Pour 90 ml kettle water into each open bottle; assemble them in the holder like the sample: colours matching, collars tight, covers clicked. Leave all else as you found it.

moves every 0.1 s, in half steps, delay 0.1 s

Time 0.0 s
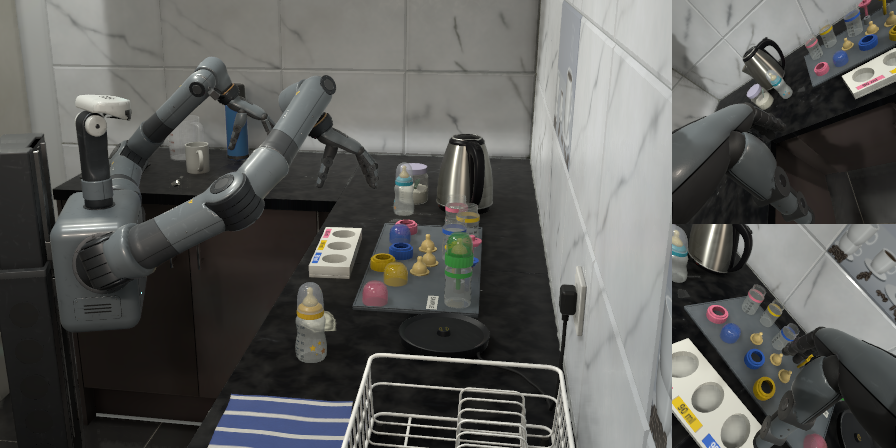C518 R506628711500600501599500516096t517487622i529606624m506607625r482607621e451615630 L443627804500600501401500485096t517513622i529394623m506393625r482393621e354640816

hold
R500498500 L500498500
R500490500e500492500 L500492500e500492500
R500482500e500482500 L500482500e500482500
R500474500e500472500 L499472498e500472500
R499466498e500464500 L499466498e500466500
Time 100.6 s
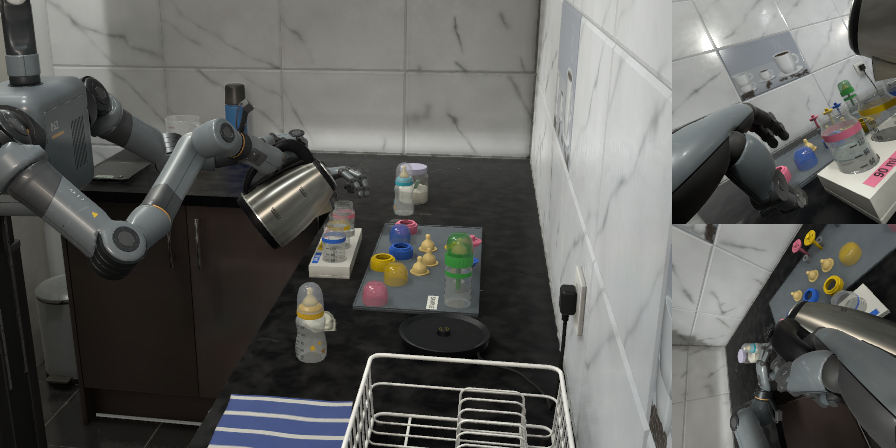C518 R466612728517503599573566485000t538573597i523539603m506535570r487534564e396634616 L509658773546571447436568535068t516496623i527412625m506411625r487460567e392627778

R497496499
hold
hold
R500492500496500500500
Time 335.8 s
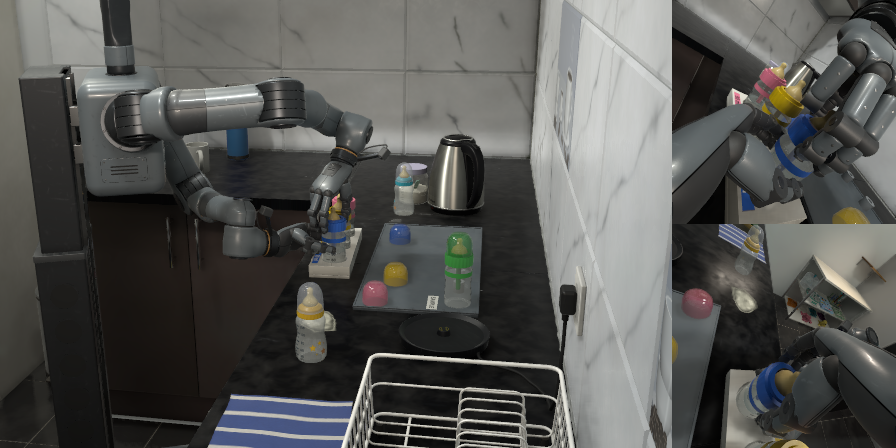C518 R498651706500600500437500423066t517505624i527588625m506587625r487540567e473572655 L496664707596526485485500401048t516486624i526421625m506421625r486457556e407651767

hold
hold
Rt500504500i500497500m500496500
Rt500505500i500495500m500495500
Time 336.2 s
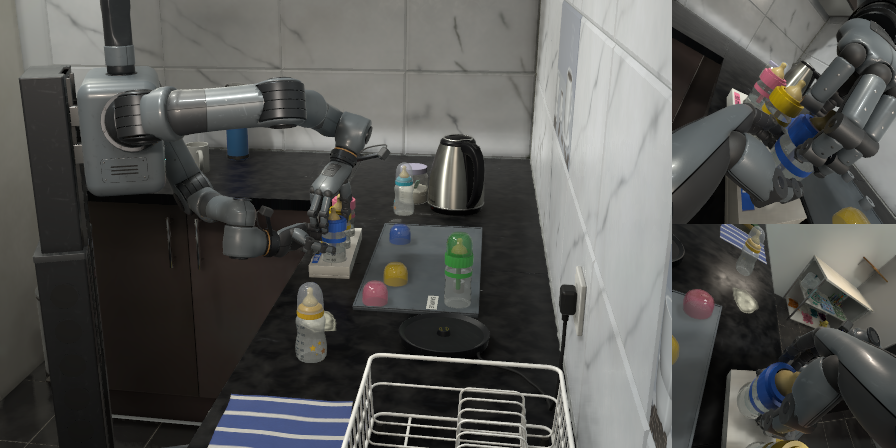C518 R498651706500600500436500423066t517506624i527588625m506587625r487540567e473572655 L496664707596526485485501401048t516486624i526421625m506421625r486457556e407651767

Rm500495500
Rt500504500i500495500m500495500
Rt500504500i500495500m500495500
Rt500504500i500495500m500495500
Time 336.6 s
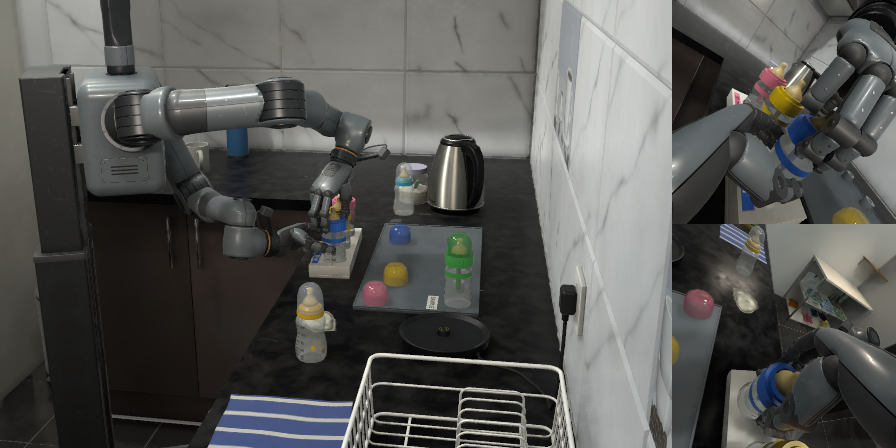C518 R498651706500600500436500423054t517511624i527582625m506581625r487540567e473572655 L496664707596526485485501401048t516486624i526421625m506421625r486457556e407651767

Rt500501500i500499500m500499500
Rt501518498i499492499m500492498r500500498
Rt502534492i499484497m500484495r500500497
Rt504543487i498479496m500480493r500500497
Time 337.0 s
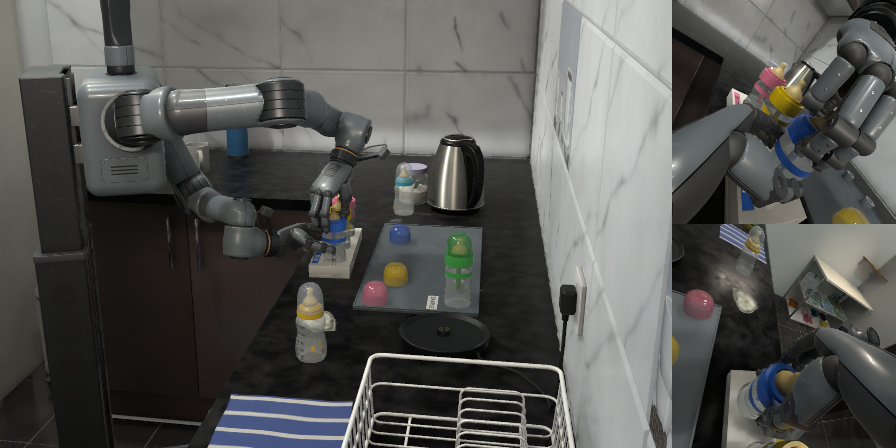C518 R498651706500600500436501423050t517513624i527580625m506579625r487540566e473572655 L496664707596526485485500401048t516486624i526421625m506421625r486457556e407651767

R500498500500506500500t504541488r500500497
R500498500500526500500t505543487i498476495m500477493r500500497
R500500500500550500500r500500497
R499500498500574500500r500500497
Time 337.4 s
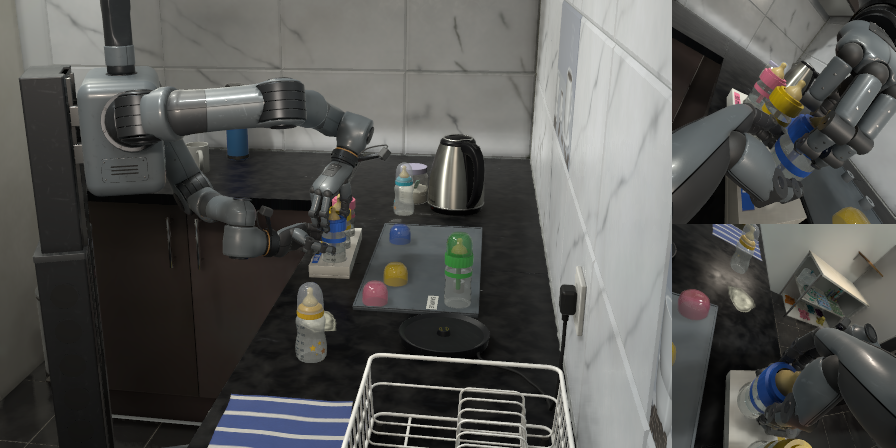C518 R498651706501600500427501432048t516514624i527579625m506578624r487540562e473573654 L496664707596526485485500401048t516486624i526421625m506421625r486457556e407651767

R500500500501590502500e494500471
R500500500501596502500t506543486i498477495m500478493r500501497
R498500501501598502500
R497500499501600502500e481492437
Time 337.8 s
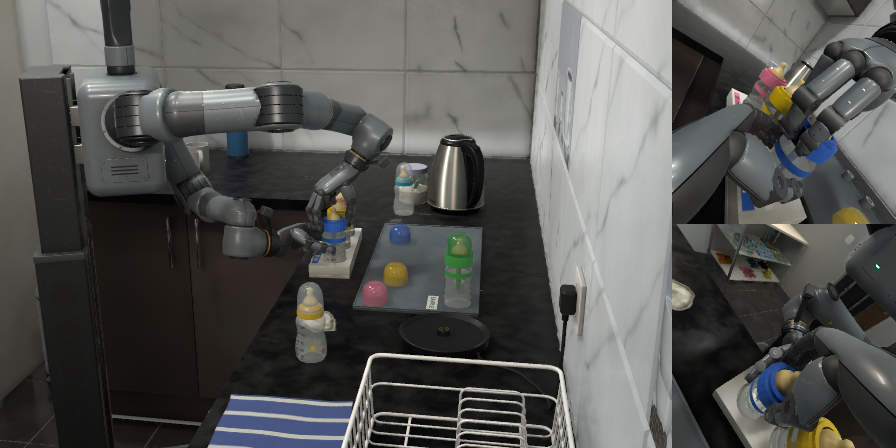C518 R498651706501600500400501492048t516514624i526579625m506578624r487541558e472574645 L496664707596526485485500401048t516486624i526421625m506421625r486457556e407651767

R497498499501600502500r500501499
R498498501501600502500e468482428
R497500502501598502500
R496500500503598501500e455470429
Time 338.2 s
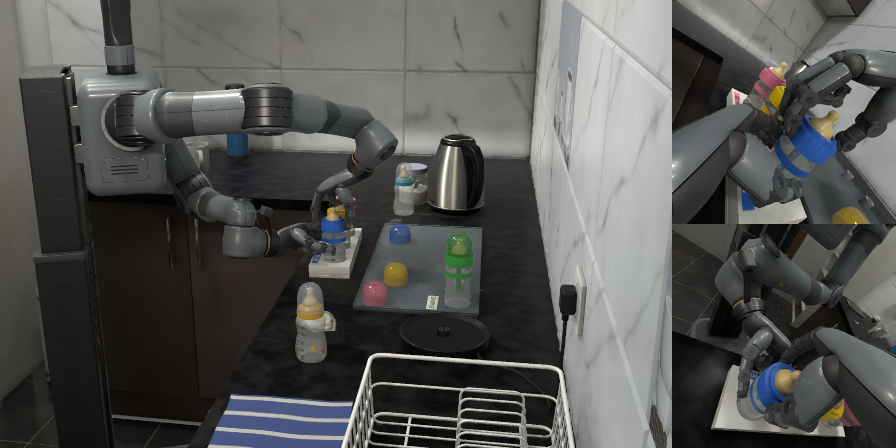C518 R498651706500600499421501562048t516514624i526579625m506578624r487542557e465570631 L496664707596526485485501401048t516486624i526421625m506421625r486457556e407650767

R496498500503598501500
R496500500501598502500
R497500502500592500500e456452461
R497498502502574499500
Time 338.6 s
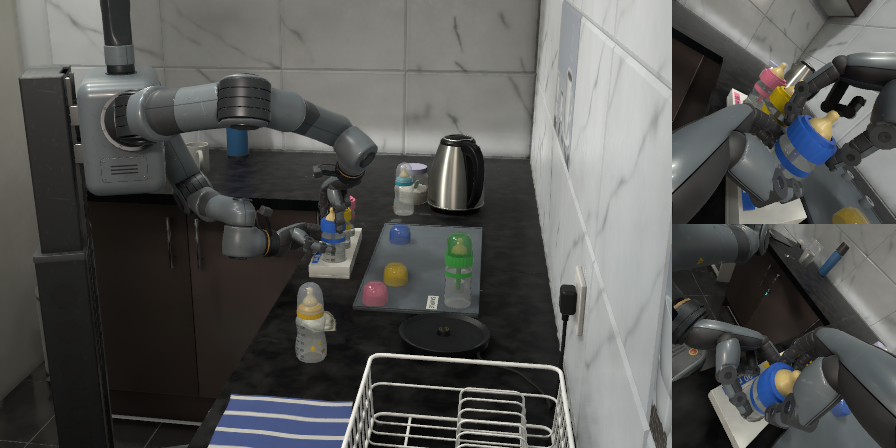C518 R498651706500600498492502600048t516514624i526579625m506578624r487542557e456562620 L496664707596525485485501401048t516486624i526421625m506421625r486457556e407650767

R495498503503556501500
R497500502503546501500
R497500502502540499500
R495498503500538500500t507544486r500501500e489496490
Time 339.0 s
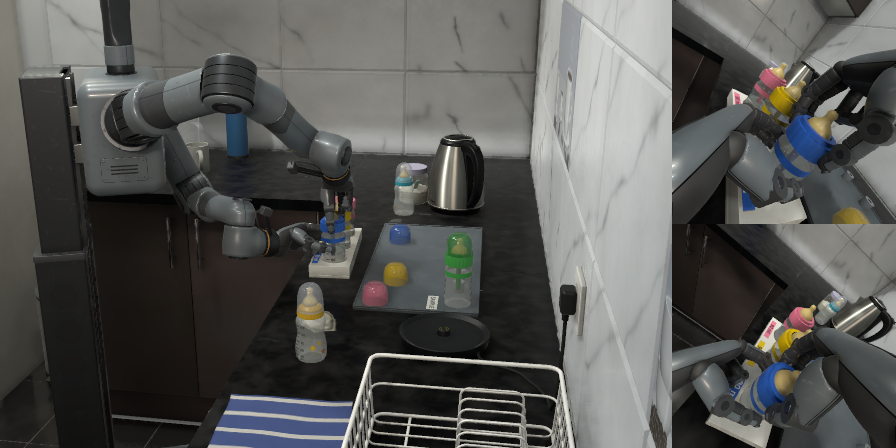C518 R498652705499600499526501597048t515514624i526579625m506578624r487542557e452554619 L496664707596525485485501401048t516486624i526421625m506421625r486457556e407650767

R493498504500538500500
R495500503502542499500
R495500503502546499500
R495500503500556500500
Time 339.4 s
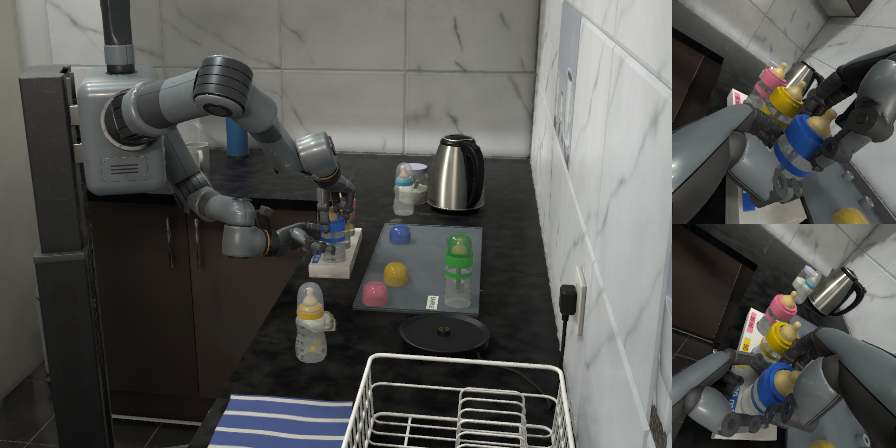C518 R498651705499600499554501584048t515514624i526579625m506578624r486543557e450561614 L496664707596525485485500401048t516486624i526421625m506421625r486457556e407650767

R496500505500576500500e507534496
R496500505500574500500
R496500505500540500500t508544486
hold
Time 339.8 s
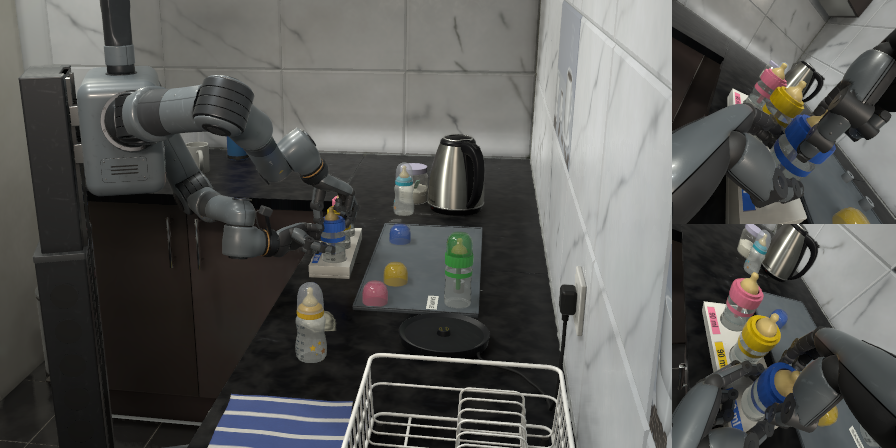C518 R498651706500600500587500549048t515514624i526579625m506578624r486543557e452567614 L496664707596525485485500401048t517486624i526421625m506421625r486457556e407651767

hold
R500500500500500500500
hold
hold
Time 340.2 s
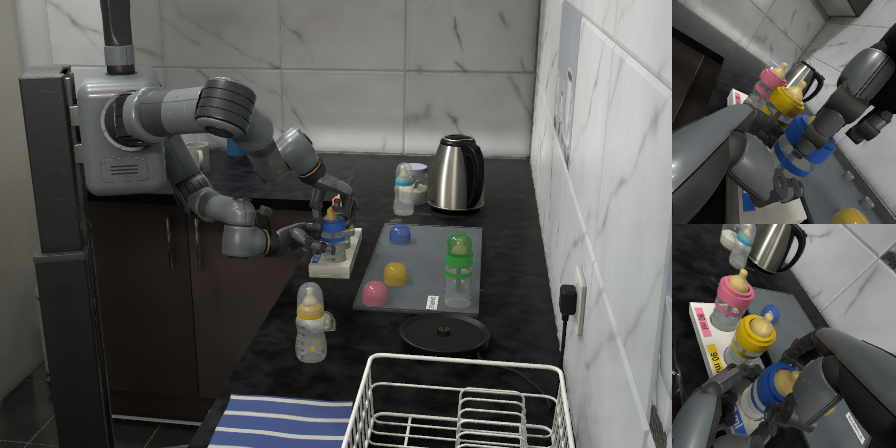C518 R499651705500600501589500546048t517514624i526579625m506578624r486543557e452567614 L496664707596525485485500401048t517486624i526421625m506421625r486457556e407651767

hold
R500500500500500500500
hold
hold
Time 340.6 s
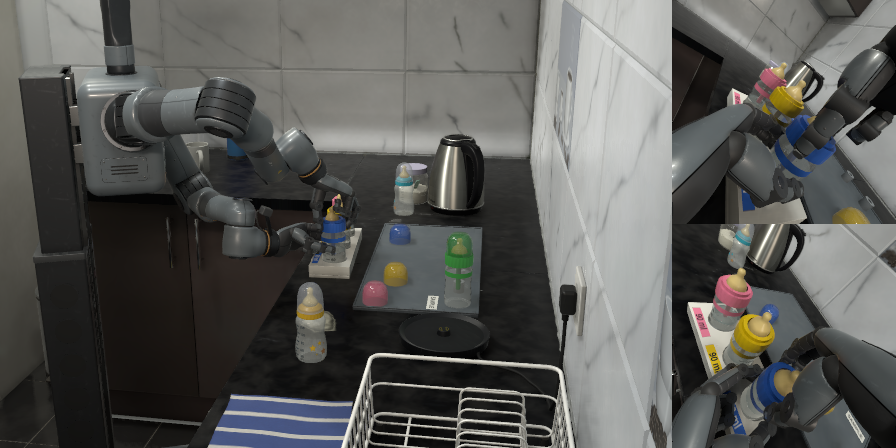C518 R499652705499600501589500546048t517514624i526579625m506577624r486543557e452567613 L496664707596525485485500401048t517486624i526421625m506421625r486457556e407651767

hold
hold
Rt503523496i499488499m500489498
Rt499500500i500499500m500499500
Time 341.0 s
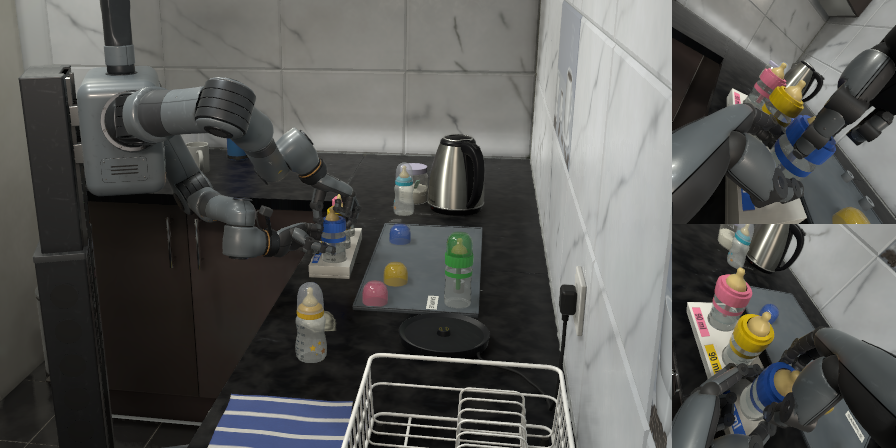C518 R499652705499600501589500546049t517513624i526579625m506578624r486543557e452567613 L496664707596525485485501401048t517486624i526421625m506421625r486457556e407651767

Rt500499500i500501500m500501500
Rt500499500i500501500m500501500
Rt500499500i500502500m500502500
Rt501498500i500502500m500502500
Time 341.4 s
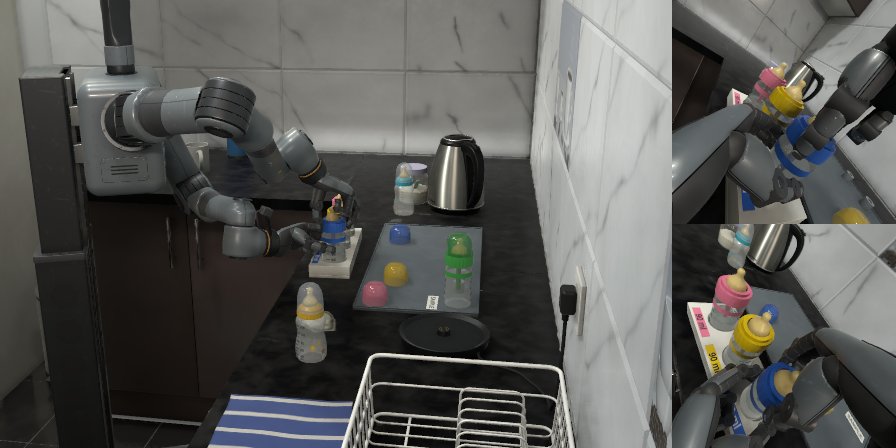C518 R499651705500600501589500546054t517511624i527582625m506580625r486543557e452567613 L496664707596525485485500401048t517486624i526421625m506421625r486457556e407651767

Rt500492500i501508500m500508500r500499504
Rt500493500i501508500m500511500r500499505
Rt500497500i500505500m500507500r500499505
Ri500500499m500501500r500499505
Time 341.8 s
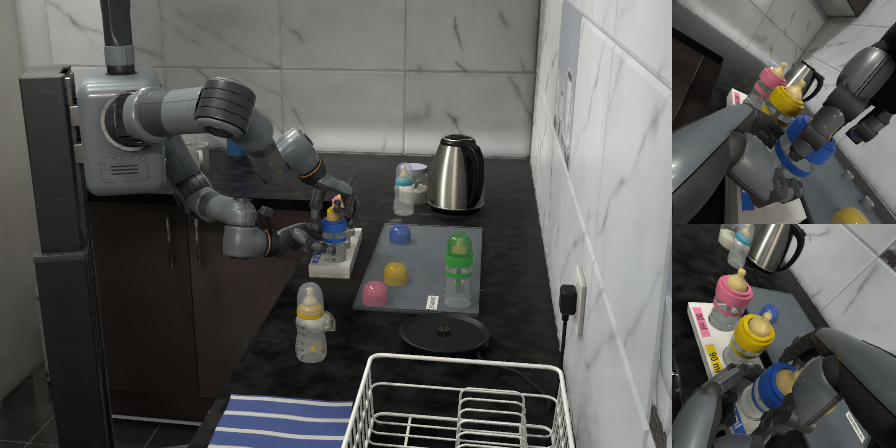C518 R499652705499600501589500546069t517504624i527590625m506589625r487542561e452567613 L496664707596526485485501401048t517486624i526421625m506421625r486457556e407650767

R499498503499486498500t500501500i500498500m500498500r500499505
R496498505499462498500i500498500m500498500
R493498504500448500500t500501500
R497498502500448500500
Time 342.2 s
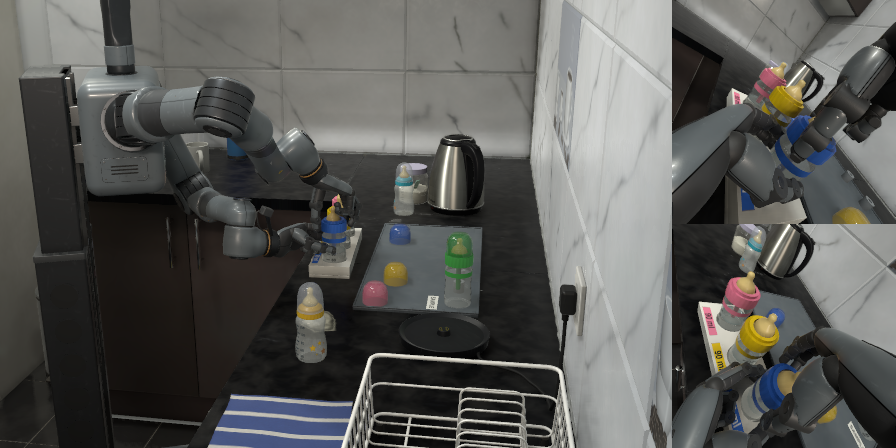C518 R498651706500600500579500562067t517505624i527588625m506588625r487541566e450565612 L496664707596526485485501401048t517486624i526421625m506421625r486457556e407650767

R500500500500452500500
R501500502500452500500e505466516
R500500500500452500500
R502500499501456497500
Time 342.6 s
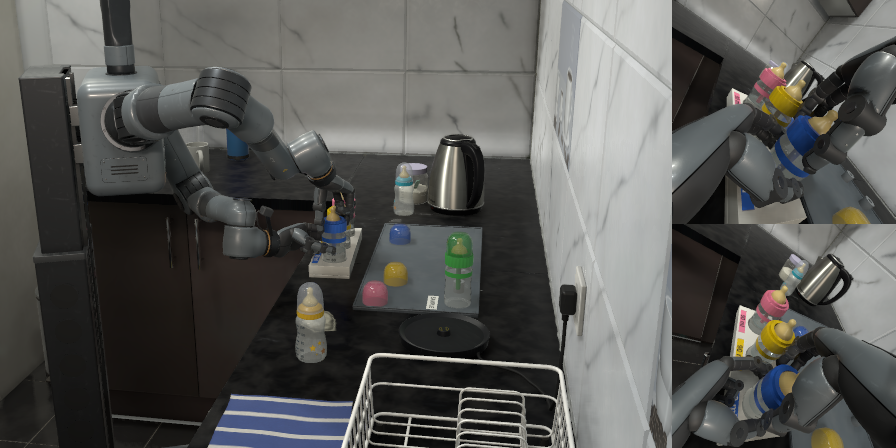C518 R498652706499600500551501586066t517506624i527588625m506588625r487541566e451558615 L496664707596526485485501401048t516486624i526421625m506421625r486457556e407650767

R503500498499458498500e512478523
R503500498499456498500e511506510
R498500501500452500500
R498500501498452501500
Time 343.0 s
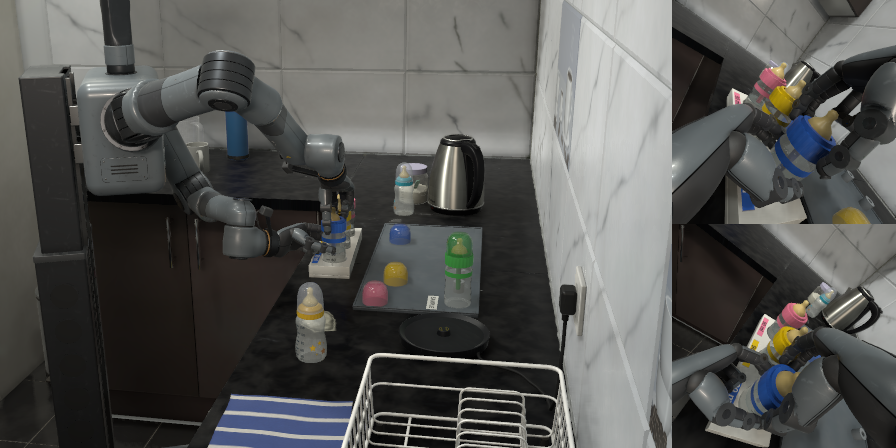C518 R498652706501600500520500598066t517506624i527588625m506588625r487541566e453558618 L496664707596526485485500401048t516486624i526421625m506421625r486457556e407651767

R498500501498450501500
R498500501500450500500
R498500501500446500500
R500500500500428500500e534528533
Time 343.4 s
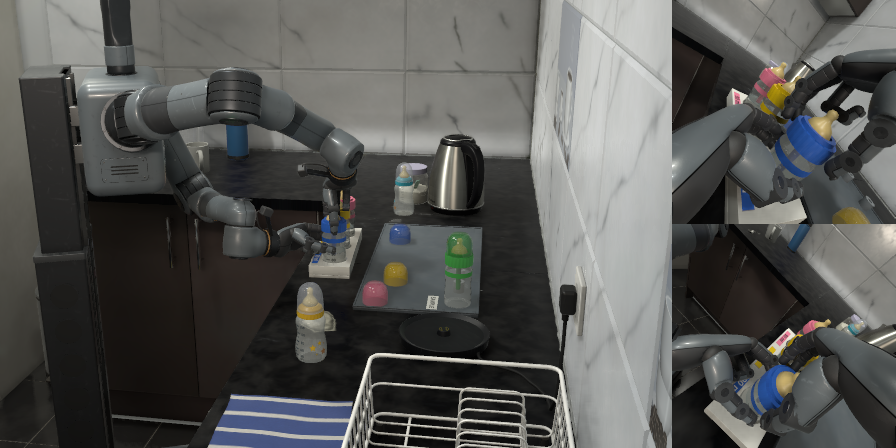C518 R498651706500600500483500599066t517506624i527588625m506588625r487541566e457565620 L496664707596526485485501401048t516486624i526421625m506421625r486457556e407651767

R500502500500410500500
R503502501499402498500
R503502501497402499500e545528571
R500500500497402499500
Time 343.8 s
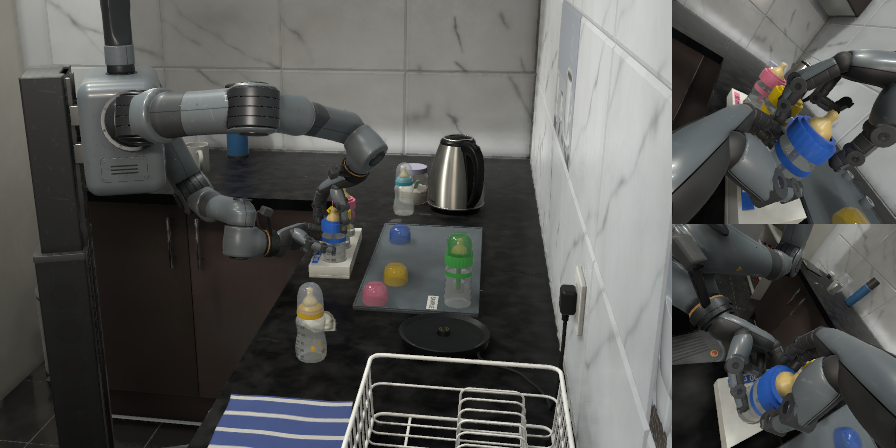C518 R498651706500600500426500567066t517506624i527588625m506588625r487541566e466572632 L496664707596526485485500401048t516486624i526421625m506421625r486457556e407650767

R500500500499400498500e533514574
R502502499499402498500
R502500499496402498500e521498569
R502500499496400498500e515490563
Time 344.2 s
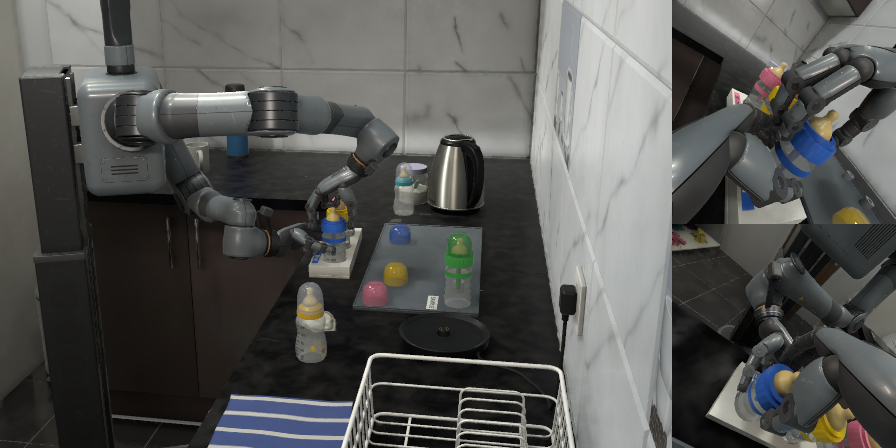C518 R497651706499600501400499500066t517506624i527588625m506588625r487541566e472574647 L496664707596526485485501401048t516486624i526421625m506421625r486457556e407650767

R502500499498402497500
R502502499499402498500e506492536
R501502497499410498500
R500500500499446498500
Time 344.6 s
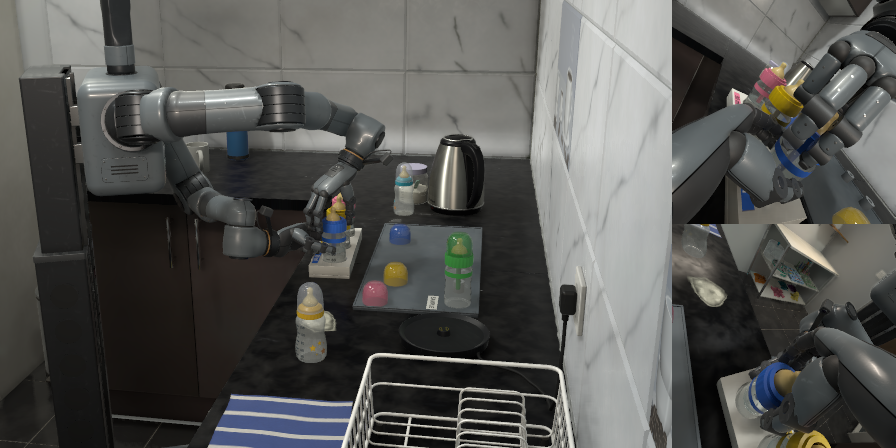C518 R498651706499600501425500434066t517506624i527588625m506588625r487541566e473573655 L496664707596526485485500401048t516486624i526421625m506421625r486457556e407650767

R500500500499482498500
hold
hold
Rt499502500i500497500m500497500
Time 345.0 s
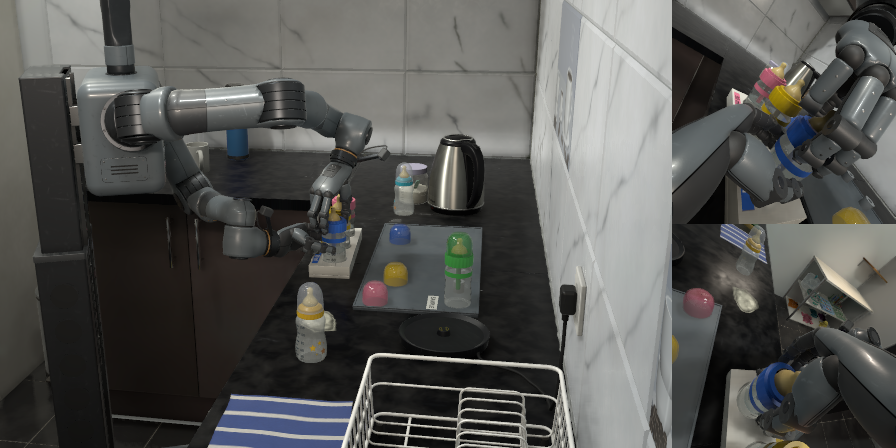C518 R498651706500600500437500423066t517506624i527588625m506588625r487541566e473573655 L496664707596526485485501401048t516486624i526421625m506421625r486457556e407650767

Rt499504500i500495500m500495500
Rt500504500i500495500m500495500
Rt500504500i500495500m500495500
Rt500504500i500495500m500495500
